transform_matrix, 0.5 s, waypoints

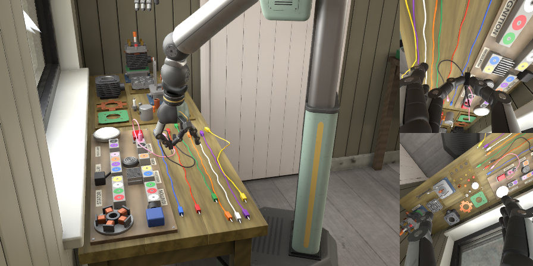R 546 40 454, 0 0 -100, 0 100 0, 126, tips 0 -75 145, 23 74 147, 0 74 147, -23 74 147. L 329 507 124, 14 -17 -97, 76 65 0, 5, tips 0 13 144, 23 -78 145, 0 -9 146, -23 -82 144. Base. Camera -32 1587 686, 22 -88 -43, -97 -24 -1
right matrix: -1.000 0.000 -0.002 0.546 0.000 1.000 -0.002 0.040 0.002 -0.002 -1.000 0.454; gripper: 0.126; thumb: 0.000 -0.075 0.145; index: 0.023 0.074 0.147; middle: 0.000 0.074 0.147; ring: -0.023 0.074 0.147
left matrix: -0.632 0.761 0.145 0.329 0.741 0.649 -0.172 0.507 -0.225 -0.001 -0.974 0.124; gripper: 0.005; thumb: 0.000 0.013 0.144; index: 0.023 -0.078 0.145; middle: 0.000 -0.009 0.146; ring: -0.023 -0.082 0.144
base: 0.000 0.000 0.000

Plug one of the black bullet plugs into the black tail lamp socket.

right matrix: -1.000 0.001 -0.002 0.546 0.001 1.000 -0.001 0.040 0.002 -0.001 -1.000 0.454
left matrix: -0.661 0.556 0.504 0.411 0.430 0.831 -0.353 0.437 -0.615 -0.016 -0.788 0.124; gripper: 0.000; thumb: 0.000 -0.011 0.130; middle: 0.000 0.028 0.120; ring: -0.023 -0.080 0.144
